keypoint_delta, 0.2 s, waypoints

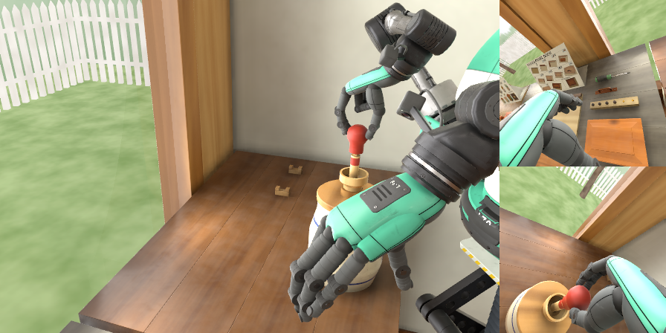R 212 305 818, 0 100 1, -73 -1 68, 34, tips 15 22 124, 24 70 125, 7 71 125, -10 43 56, -22 42 51. L 108 315 370, 0 100 0, 98 0 18, 96, tips 15 12 123, 21 -106 124, 4 -106 125, -13 -107 122, -28 -104 102. Base. Camera 652, 0 42 91, 100 1 0

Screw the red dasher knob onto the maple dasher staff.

R499504501489501511513501492t503531490i498486496m499484495r500500500l500500501 L499500501 B500500500
